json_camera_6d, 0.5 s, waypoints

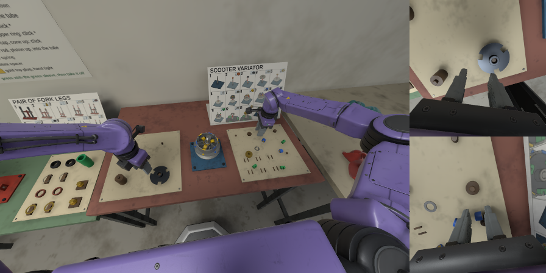R 290 -28 747, 0 61 79, 0 -79 61, 28. L -239 120 541, 0 59 80, 93 30 -22, 42. Base. Head -9 53. Camera 604, 0 -61 -80
{"right": {"position": [0.290, -0.028, 0.747], "rotation": [-1.000, 0.000, 0.004, 0.002, -0.794, 0.608], "gripper": 0.028}, "left": {"position": [-0.239, 0.120, 0.541], "rotation": [0.372, -0.748, 0.550, 0.928, 0.298, -0.223], "gripper": 0.042}, "base": [0.000, 0.000, 0.000], "head": [-0.150, 0.919]}

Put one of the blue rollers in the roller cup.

{"right": {"position": [0.290, -0.027, 0.747], "rotation": [-1.000, 0.002, 0.003, 0.000, -0.795, 0.607], "gripper": 0.000}, "left": {"position": [-0.239, 0.120, 0.542], "rotation": [0.370, -0.747, 0.552, 0.929, 0.297, -0.221], "gripper": 0.042}, "base": [0.000, 0.000, 0.000], "head": [-0.150, 0.919]}
